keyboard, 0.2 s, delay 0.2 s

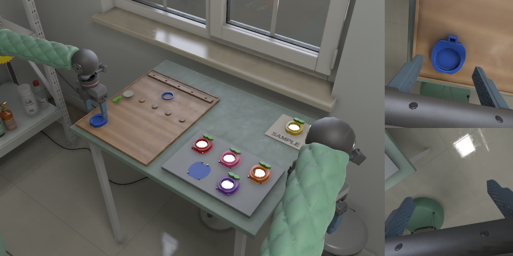R 241 726 529, 0 100 0, 57 0 -82, 110. L -375 930 1130, 0 100 0, 79 0 -61, 76. Camera 995, -2 67 74, 100 2 0

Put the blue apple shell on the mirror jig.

R> s1 L> f13
